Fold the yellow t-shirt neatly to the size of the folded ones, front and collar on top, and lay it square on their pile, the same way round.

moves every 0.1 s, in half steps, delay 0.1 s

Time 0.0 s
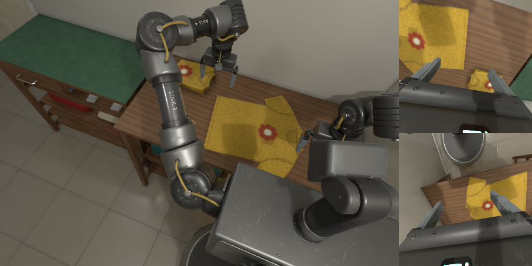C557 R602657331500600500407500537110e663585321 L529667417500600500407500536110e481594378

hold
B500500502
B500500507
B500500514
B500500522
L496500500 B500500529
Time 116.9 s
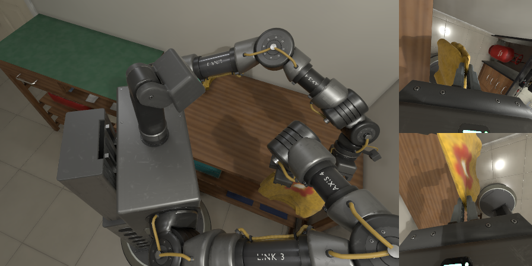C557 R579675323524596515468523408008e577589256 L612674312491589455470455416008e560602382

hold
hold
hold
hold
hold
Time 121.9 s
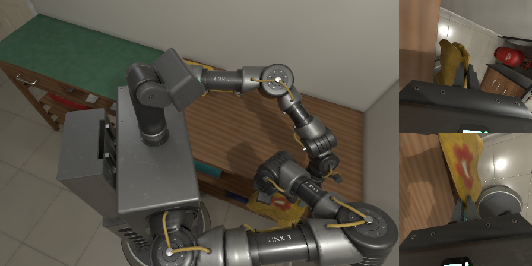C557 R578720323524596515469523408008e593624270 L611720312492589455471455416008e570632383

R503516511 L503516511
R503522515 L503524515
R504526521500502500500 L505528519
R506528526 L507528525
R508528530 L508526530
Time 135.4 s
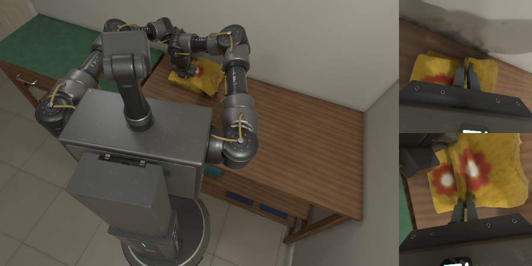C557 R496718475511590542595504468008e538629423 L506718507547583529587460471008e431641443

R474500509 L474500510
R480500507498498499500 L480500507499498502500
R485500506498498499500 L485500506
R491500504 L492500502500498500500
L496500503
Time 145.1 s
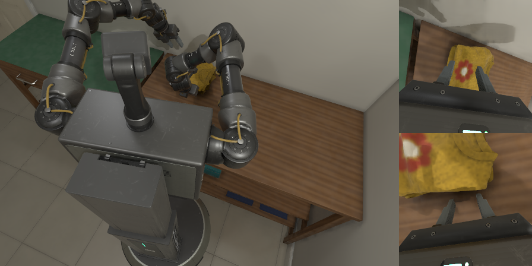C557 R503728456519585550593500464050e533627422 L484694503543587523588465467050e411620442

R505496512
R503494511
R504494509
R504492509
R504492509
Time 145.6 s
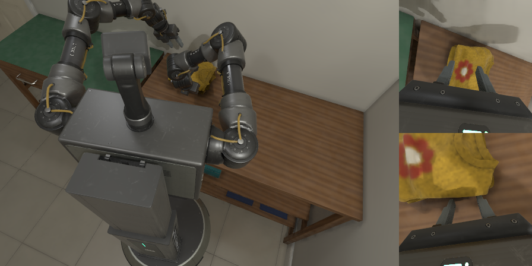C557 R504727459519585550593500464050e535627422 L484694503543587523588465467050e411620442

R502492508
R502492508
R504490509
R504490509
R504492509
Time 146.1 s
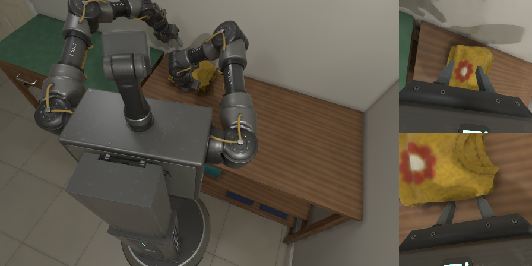C557 R505725461519585550593500464050e536625422 L484694503543587523588465467050e411620442

R504494509
R504494509
R504494509
R503494506
R502496505
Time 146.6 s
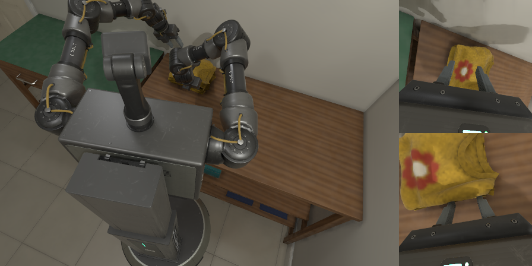C557 R506723464519585549593500464050e538624422 L484694503543587523588465467050e411620442

R501498503
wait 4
R499502497
R498504495
R497506489
R496508486
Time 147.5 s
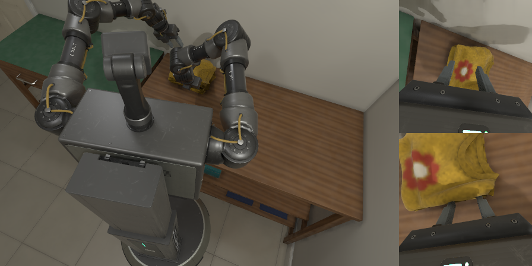C557 R506723464519585550593500464050e538624422 L484694503543587523588465467050e411620442

R493508484
R494506483
R494504483
R494504485
R495504488
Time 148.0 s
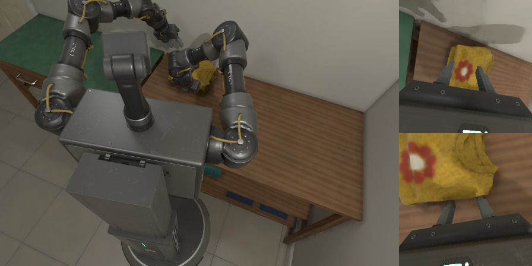C557 R505725460519585550593500464050e536625422 L484694503543587523588465467050e411620442

R497502489e489494499
Re494494499
R499500497
hold
hold
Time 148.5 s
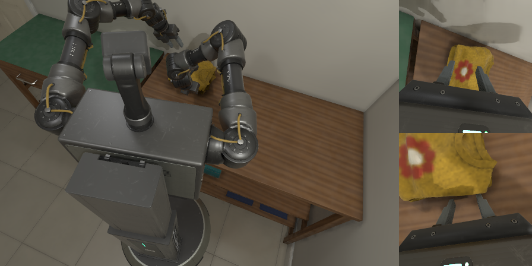C557 R504725458519585550593500464050e535625422 L484694503543587523588465467050e411620442

hold
R498500499499500502500
R496504495496502503500
R497508494491502504500
R495510493485500506500
R497508496485500506500
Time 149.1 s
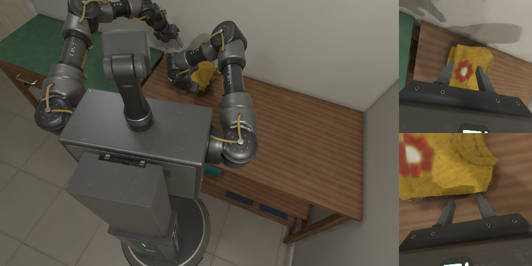C557 R503727457518587546593500464050e537626422 L484694503543587523588465467050e411620442

R502502501489500503500
R503498506494500503500
R503494511495500504500
R504494509494498503500
R506494510495496502500
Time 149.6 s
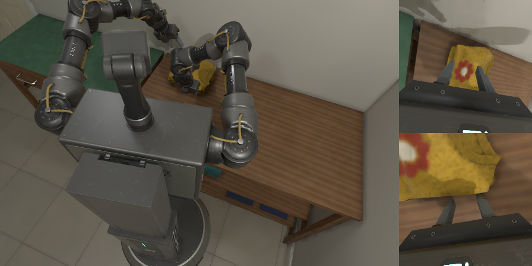C557 R503727458515591539593501464050e540626422 L484694503543587523588465467050e411620442

R504494509495496502500
R502494508495496502500
R503492506495494502500
R504492505494494503500
R506492506494494503500
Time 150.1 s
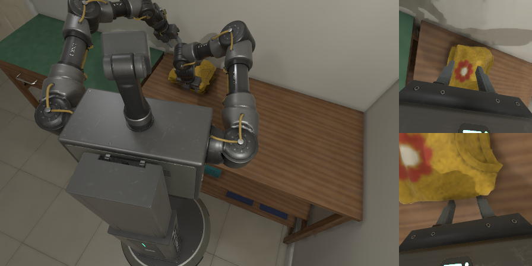C557 R504725460512593535595500467050e543625422 L484694503543587523588465467050e411620442

R503494506492494502500
R502494508493492501500
R502494508493492501500
R505494507495494502500
R505494507494494503500
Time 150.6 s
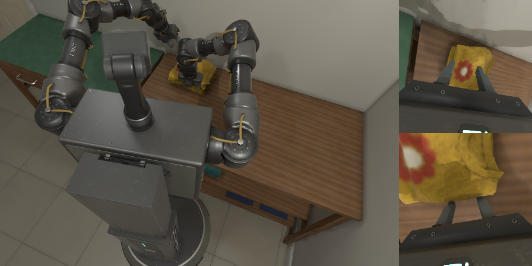C557 R505724462509595530596500473050e546623421 L484694503543587523588465467050e411620442

R504496509494492503500
R504496509495492502500
R506498510495492502500
R506498510495494502500
R505498507496494500500
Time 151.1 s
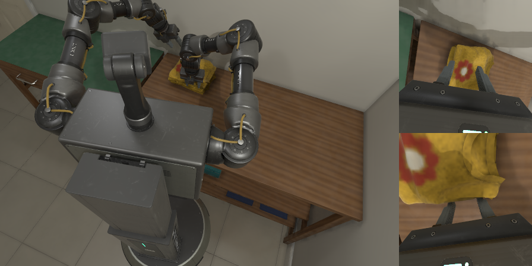C557 R506723464505597525598500480050e548623421 L484694503543587523588465467050e411620442

R503498506
hold
hold
hold
R502502501499498502512
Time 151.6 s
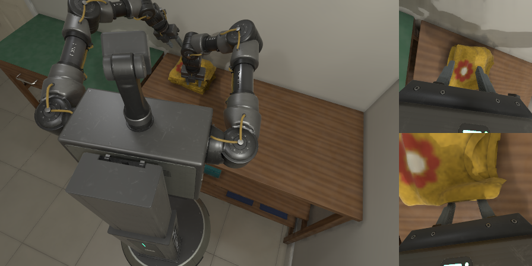C557 R507722465505597524598500482050e548623421 L484694503543587523588465467050e411620442

R503504504496498503500
R503504504495498502526
R503504502
R503502499497500501519
R503500499497500501500
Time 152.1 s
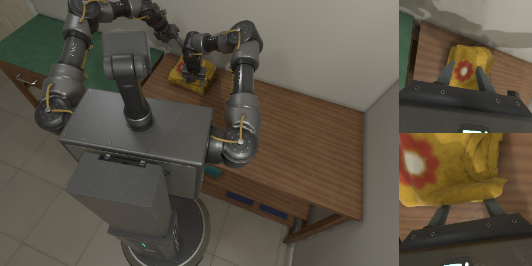C557 R508723466503598521599500483089e549624421 L484694503543587523588465467050e411620442

hold
hold
R502500501500500500514
R503500499
hold
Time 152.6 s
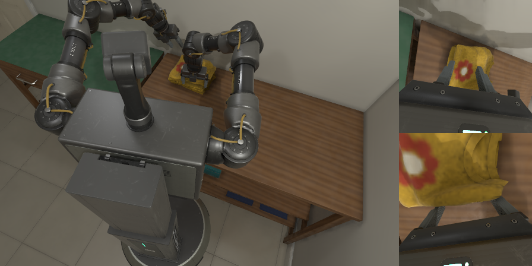C557 R508723466503598520599500483104e549624421 L484694503543587523588465467050e411620442

hold
R500500500500500500504
R501500498
hold
hold
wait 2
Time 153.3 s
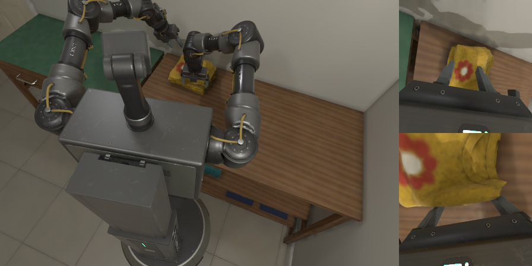C557 R508723466503598520599500483108e549624421 L484694503543587523588465467050e411620442

hold
R503498499
R505498498
R511498497
R516500493501500498500
R519500490503502499500
R520498486
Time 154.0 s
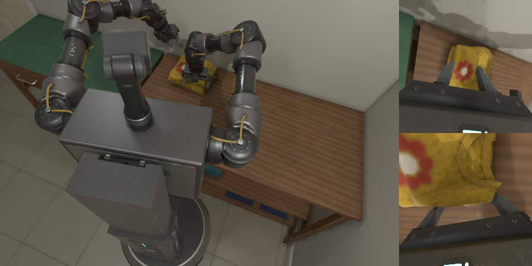C557 R511723464504598521599500483108e552623421 L484694503543587523588465467050e411620442

R515498481503504499500
R508498477505504498500
R502498476507506499500e502488497
R496498475508506498500e499488497
R494498474508506498500e494492499
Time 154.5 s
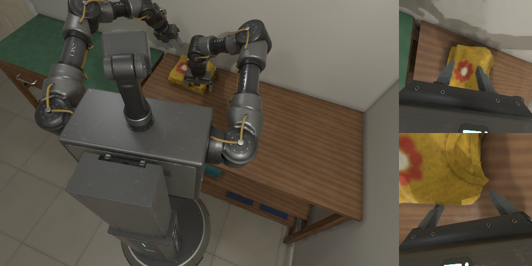C557 R513723460505597525598500479108e555622420 L484694503543587523588465467050e411620442

R492498473508508498500
R493498475508508498500
R491496479511508497500
R490494481512506495500
R490490481512506495500
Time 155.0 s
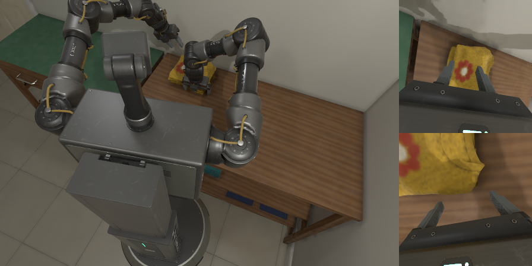C557 R511722454509594532596500473108e553620420 L484694503543587523588465467050e411620442

R489486482512508495500
R488482484514508496500
R485480487514506496500
R485478489514506496500
R487478490512506495500
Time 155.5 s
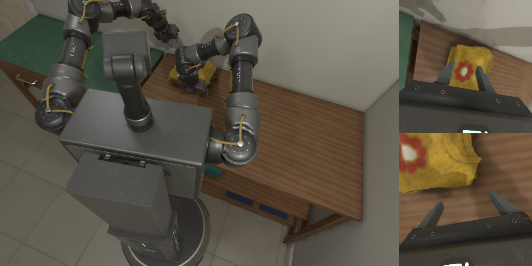C557 R508718450514590542595500468108e546617420 L484694503543587523588465467050e411620442

R491482492509506496500
R494488494506504497500
R495492497
hold
hold
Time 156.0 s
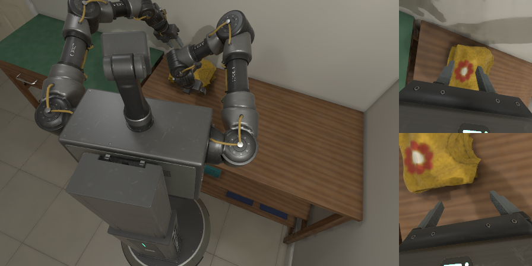C557 R506715448518587547593500464108e539614419 L484694503543587523588465467050e411620442

hold
R501498503500502500500
R501496503499504502500
R501494507500506504500
R501492510498510508500
R500488516495514509500
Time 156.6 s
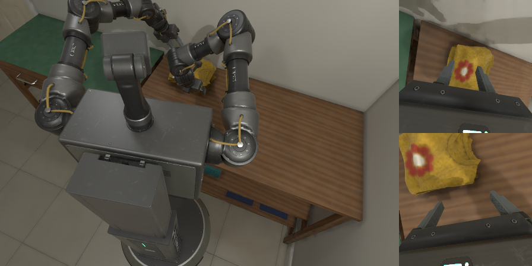C557 R506714450517587545592502460108e540614419 L484694503543587523588465467050e411620442

R501486519494518510500
R499482522495522513500
R500480525494524515500
R499480530493526517500
R500480532492530518500
